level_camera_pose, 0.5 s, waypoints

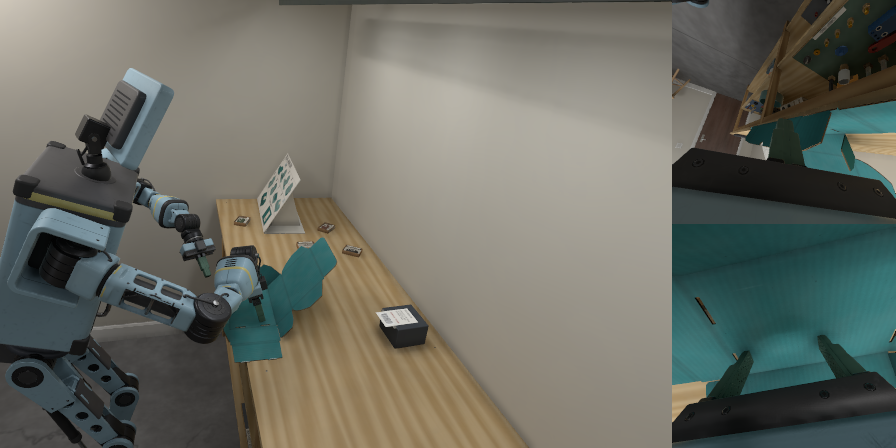R -164 887 1233, 25 97 8, -31 0 95, 91. L -374 858 1379, 49 64 -59, 76 0 64, 0. Base. Camera 1754, 4 41 91, 99 -10 0
R459722558525597508469500595091 L406715595549564441576500564000 B500500500

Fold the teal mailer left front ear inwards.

R458725558523597507468501595090 L407715597548564440578500562000
